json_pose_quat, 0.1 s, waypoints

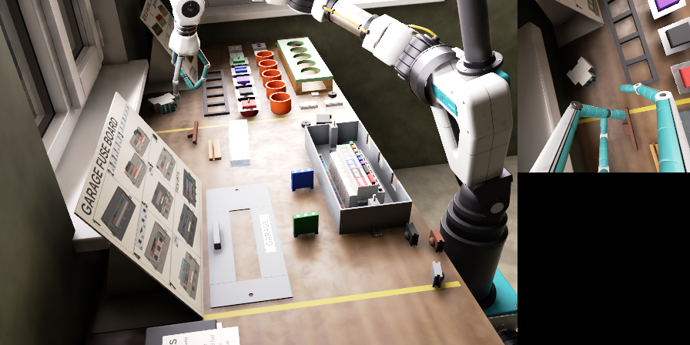R 735 -453 111, 18 -34 -92, -63 68 -37, 69, tips 0 39 172, 36 21 200, -36 21 200. Base. Camera 631 873 666, -7 -83 -56, -99 12 -6
{"arm": {"position": [0.735, -0.453, 0.111], "rotation": [0.025, -0.348, 0.917, -0.195], "gripper": 0.069, "thumb": [0.000, 0.039, 0.172], "index": [0.036, 0.021, 0.200], "middle": [-0.036, 0.021, 0.200]}, "base": [0.000, 0.000, 0.000]}

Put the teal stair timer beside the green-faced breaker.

{"arm": {"position": [0.776, -0.502, 0.104], "rotation": [0.046, -0.278, 0.931, -0.234]}, "base": [0.000, 0.001, 0.000]}
